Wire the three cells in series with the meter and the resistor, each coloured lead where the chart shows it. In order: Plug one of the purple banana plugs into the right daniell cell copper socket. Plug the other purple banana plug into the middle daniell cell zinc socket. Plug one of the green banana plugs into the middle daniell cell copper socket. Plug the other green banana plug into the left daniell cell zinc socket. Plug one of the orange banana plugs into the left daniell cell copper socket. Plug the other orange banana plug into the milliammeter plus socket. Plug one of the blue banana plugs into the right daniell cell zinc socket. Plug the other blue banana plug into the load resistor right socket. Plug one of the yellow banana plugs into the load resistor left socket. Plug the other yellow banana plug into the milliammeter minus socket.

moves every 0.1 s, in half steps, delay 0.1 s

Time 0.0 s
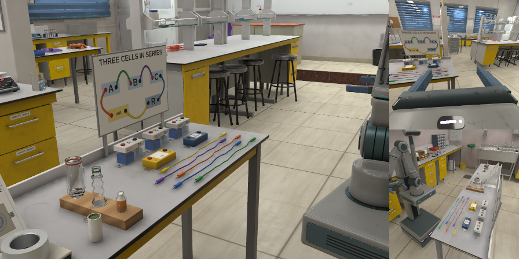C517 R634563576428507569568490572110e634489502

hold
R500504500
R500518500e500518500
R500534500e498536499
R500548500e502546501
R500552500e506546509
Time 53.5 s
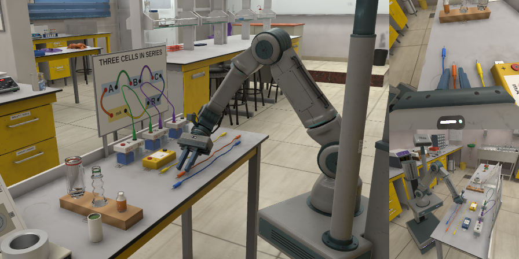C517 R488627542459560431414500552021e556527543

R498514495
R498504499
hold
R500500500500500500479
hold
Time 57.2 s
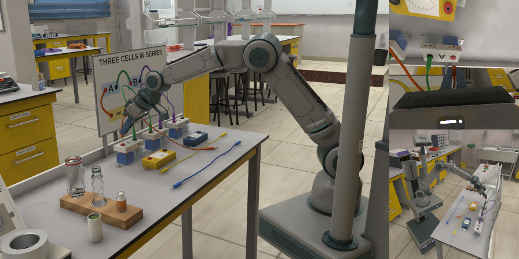C517 R436603571443580518470500405010e547530526

hold
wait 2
R500504500
R499510502
R499514502
R501512503
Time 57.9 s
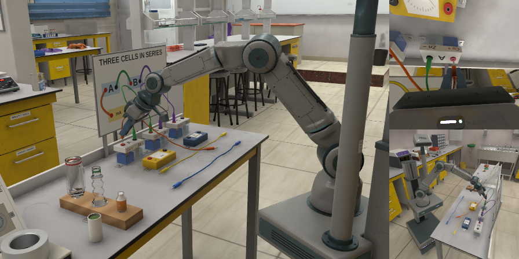C517 R436604571443580518470499405010e547530527

R502510501
R502512501
R500520500501500498500
R500528500
R500534500
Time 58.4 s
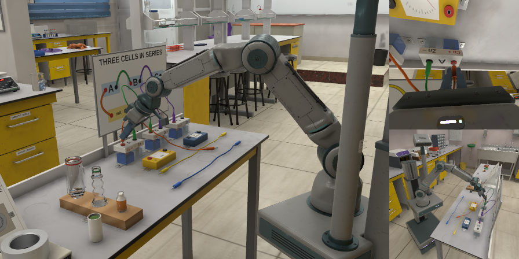C517 R436608571443580518469500405010e546531527

R500532500
R500536500
R500534500
R500528500
R500524500
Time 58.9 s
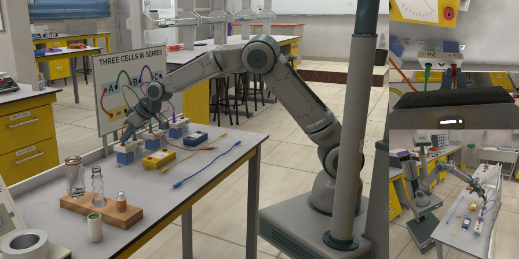C517 R436609571441578519470500405010e545531528

R500512500
R502500501
R502498501
R502496501
hold
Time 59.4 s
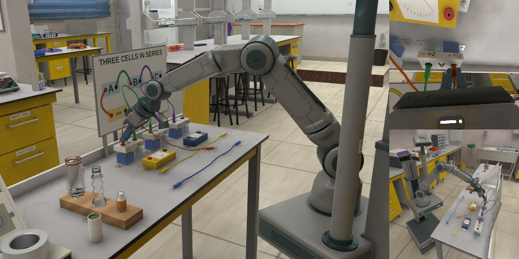C517 R436609571443580518470500405010e545531527

hold
hold
R502496501500500500511
hold
hold
hold
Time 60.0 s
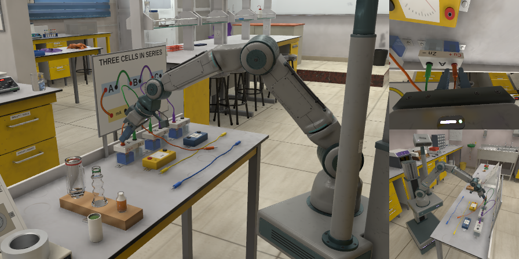C517 R436609571443580518470500405021e546531528

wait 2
R505490498502500501500
R517474496504500500500
R535458499515500495500
R555452514531502487500
R568458528547502476500
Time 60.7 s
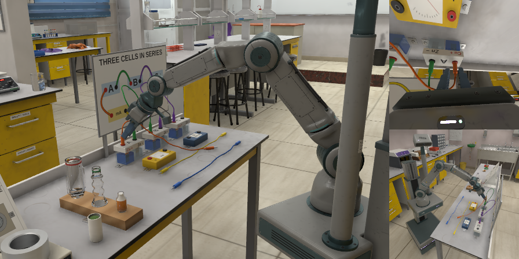C517 R441603571445580524470508405021e551527521

R575470544555504466500e506498416
R576484551553504455500e488512424
R576490551547506444500
R578496552539506436500
R577502549528508432500
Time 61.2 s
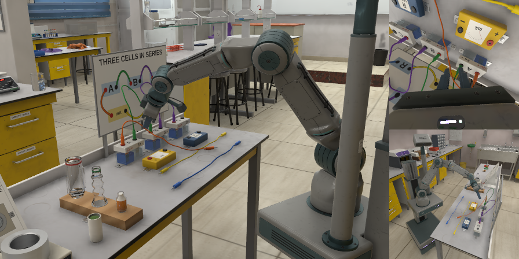C517 R461597582476577559481556419021e548529506

R579512545516508429500
R579520545504508426500
R578528541492510425500
R575534537481510430500
R572540534471510434500
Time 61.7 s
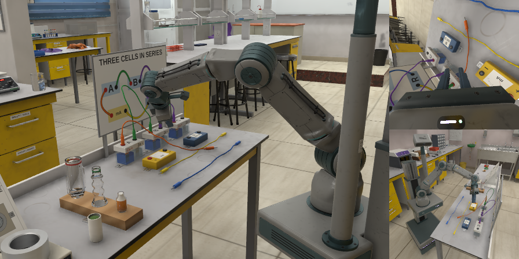C517 R481601593528572563516561422021e536539513

R574544530462510441500
R567548527456512449500
R558550522454512459500
R546550515458510470500
R535550510465506479500e481540546
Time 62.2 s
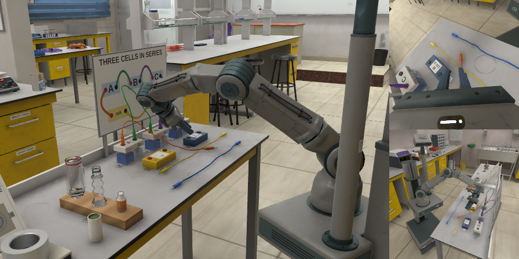C517 R498613600566568532528518406021e527552531

R522542505477504488500
R512530503487504495500
R506516500494502498500
R504510500496500498500
R501506498
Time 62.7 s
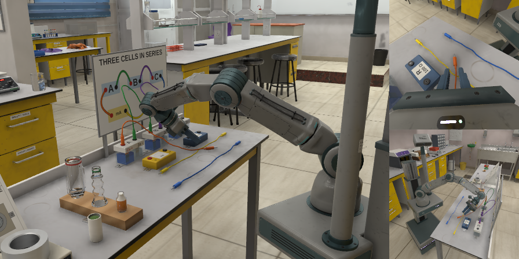C517 R502621601572567520526501403021e525557536

hold
hold
R500500500
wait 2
R516506502
R532512507
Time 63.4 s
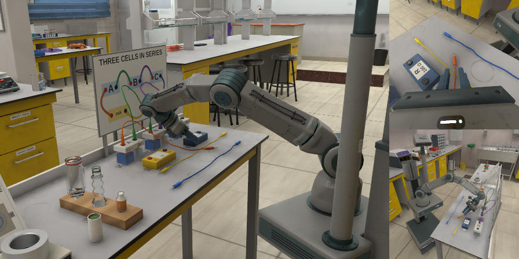C517 R503622601572567519526500403021e525556536

R541516510499498502500
R541518510
R536520508
R527520507
R517520505
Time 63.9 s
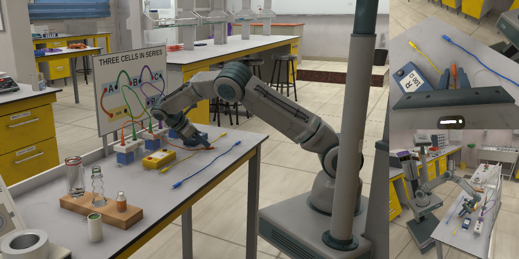C517 R513627603571567520527500404021e528551535

R510516502
R502510501
R500504500
hold
R500502500500498500478
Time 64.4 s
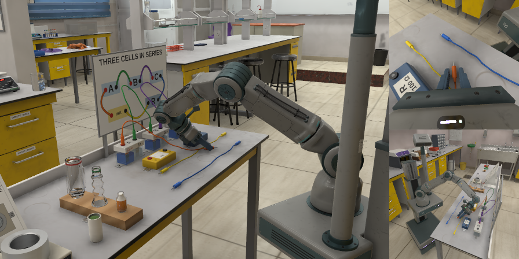C517 R514629604571567520527500404022e528552535

hold
hold
hold
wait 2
R496482498507500503500
R491460496515498506500
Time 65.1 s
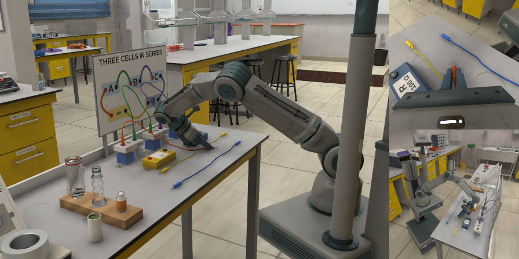C517 R513628603571567521528501404010e528551534

R479438487527494513500
R469430481537492521500e529452430
R456434471547490532500
R445446465551488545500
R439458460549488555500
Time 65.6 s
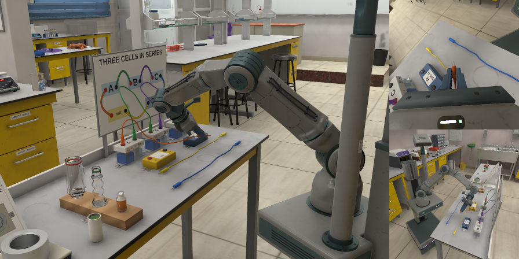C517 R504613598552570550529541413010e537538516

R438466455540490562500
R437474453528490568500
R435478452519490570500e563460442
R434482449509490573500e562464454
R433484447497490575500e560466469
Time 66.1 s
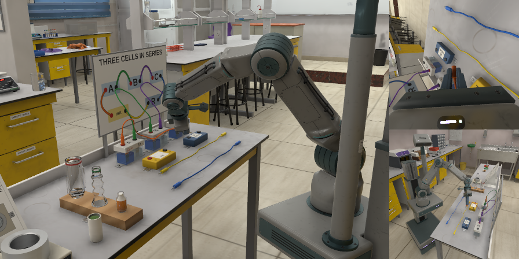C517 R487606586503571570500570429010e552527500

R434488445485490574500
R435490443474490569500
R436496441463490563500
R440500441455490557500
R447506450453492546500
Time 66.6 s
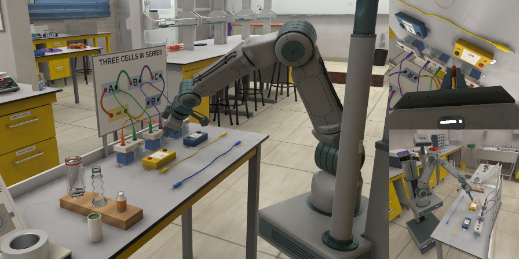C517 R471605571454574550471541413010e565519504

R455510458456492534500e519484579
R464518468460494523500e507492577
R469528476467494517500e497500576
R475530488474496511500
R484528496482496506500
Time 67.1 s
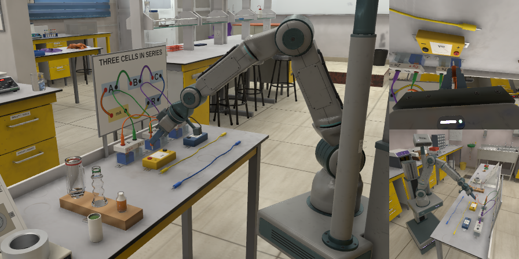C517 R461610563437574524469504405010e567518522

R494518500490498503500
R497512501
R498506499
hold
hold
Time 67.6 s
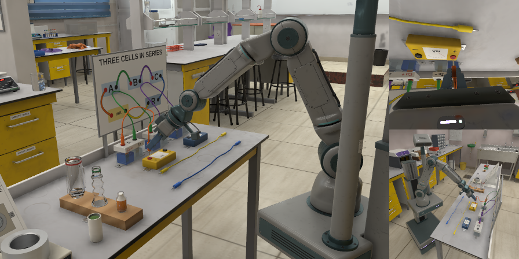C517 R460613563436574520470500405010e566518527

R500500500
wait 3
R500506500
R500510500
R500512500
R502510501
R502512501
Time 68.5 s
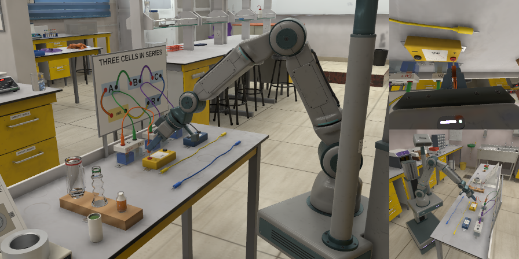C517 R460615563436574520470500405010e565519528

R500514500
R500520500
R500528500
R500534500
R500532500
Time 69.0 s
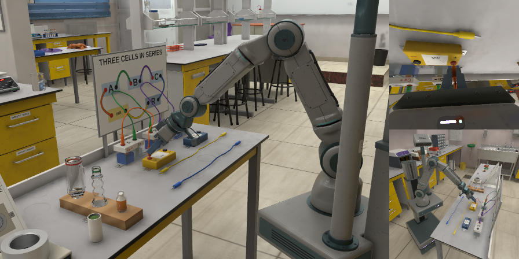C517 R460618563435573521470500405010e563520530

R500536500
R500530500
hold
R500524500
R500512500
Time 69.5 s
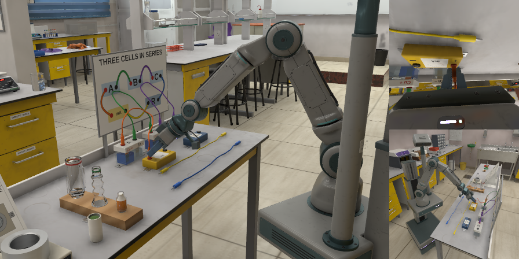C517 R460619563434572521470500405010e563520531

R500500500
R500498500
hold
hold
R501498498498500499511
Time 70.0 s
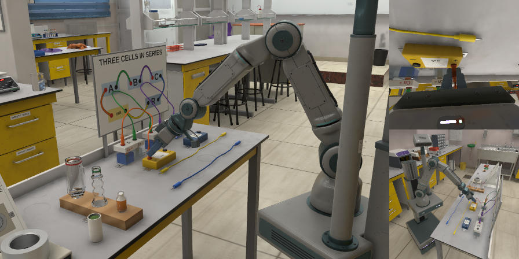C517 R460619563436574520470500405010e563520529

hold
hold
hold
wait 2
R507490499502498501500
R519474497504498500500
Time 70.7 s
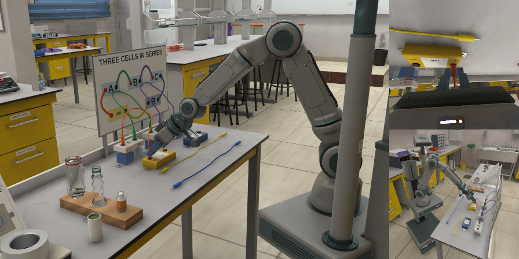C517 R460619563436574520470499405021e563520530

R533464498514496497500
R545464506525494493500
R551466517531492489500
R556474527537492485500
R555484534540492482500e515496433
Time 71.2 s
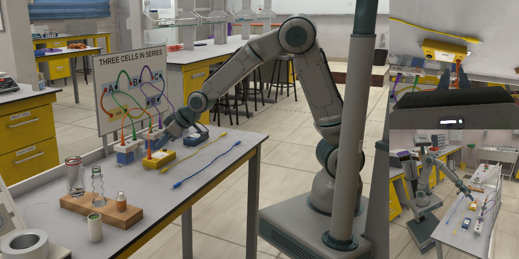C517 R471610565439573530476518405021e572515516

R554488537541492478500e507502436
R563490547545490469500
R571492553551488460500
R576492557552488452500
R580494559548490446500
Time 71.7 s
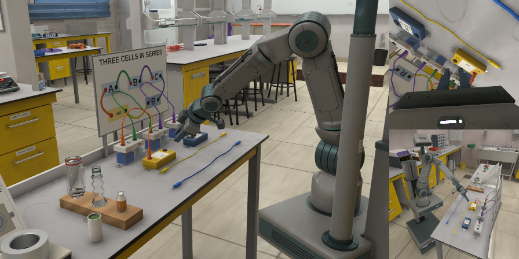C517 R487608576454571553496559419021e572517499

R580498559541490441500
R580502557536490439500
R583506556529492434500
R582508553524492432500
R580510552515492431500
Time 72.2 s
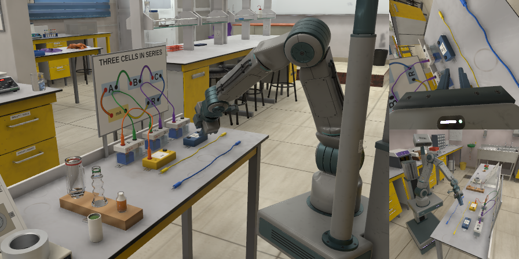C517 R508608590486567573541571443021e567520494

R581512551509494430500e467510523
R580516548501494429500
R576520546496496431500
R571524544491496438500
R559530535486498445500
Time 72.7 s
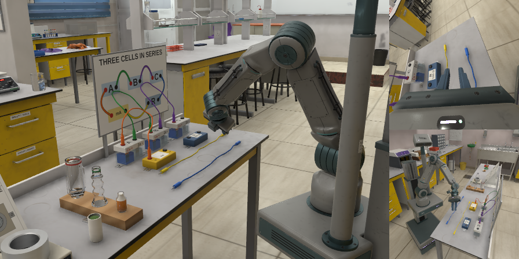C517 R529611603522563575579534448021e558523503

R545534527486498455500
R532538522488498465500
R519534512492498477500
R508526506494500489500
R504514502497500497500
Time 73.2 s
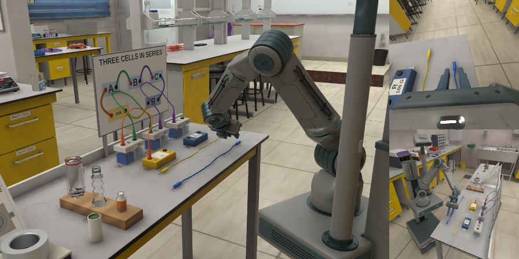C517 R538620608541560569586502448021e548529510

R501508503499500497500
hold
R500502500
hold
hold
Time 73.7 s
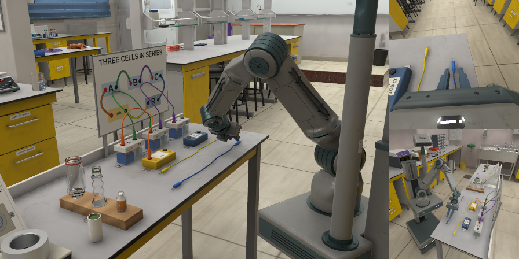C517 R538622609542560568586500448021e547529510

hold
R508508516
R515518532
R519526538
R518526531
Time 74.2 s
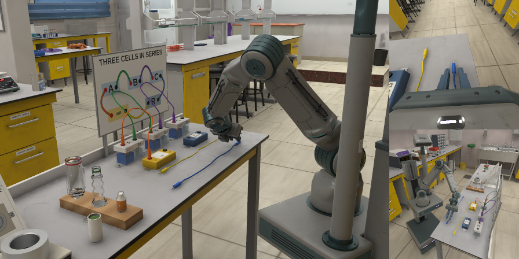C517 R541625614542560568586500448021e544532513

R513526521
R506522511e480518502
R503512503
R500504500
hold
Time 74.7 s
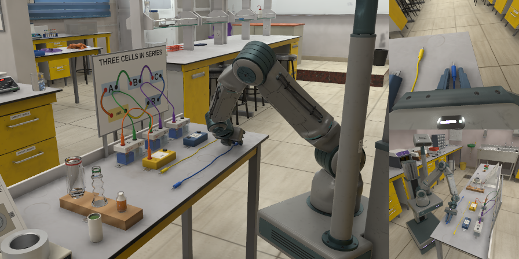C517 R542629617542560569586500448021e540535514

R500502500499500502479
hold
hold
R499502502500500500500
hold
hold
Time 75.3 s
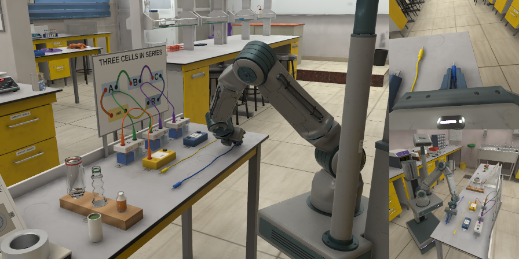C517 R543629617542560569586500448010e540535514

R499484508501502507500
R498462516507504516500
R500440526510508528500
R500430532514510540500
R499432540517516553500
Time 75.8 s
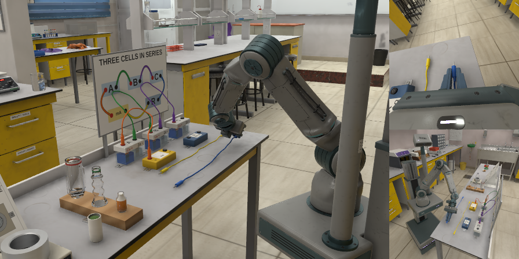C517 R542618621534562571581519444010e548528515

R496440542518520561500
R490450541514522566500
R484458539509522568500
R471464538504522569500
R455470536500524569500
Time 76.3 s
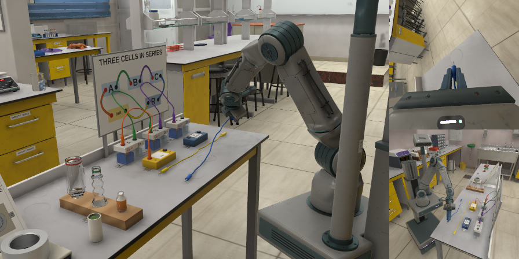C517 R538606632510567573543563436010e560521518

R441472534493526569500
R432474535490526567500
R424476533484528565500
R415478532480530563500
R407478531477530562500
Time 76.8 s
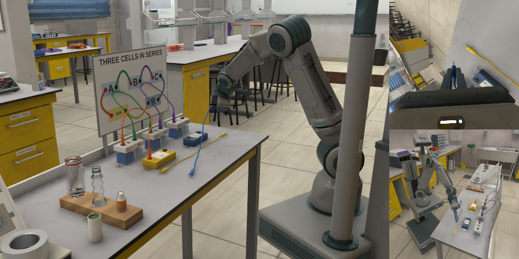C517 R520600641486573567484565426010e566519531

R404480530474530558500
R404486530468532556500e475526555
R405492530465534553500e468532556
R413498527466532546500e466536555
R425504525469528539500
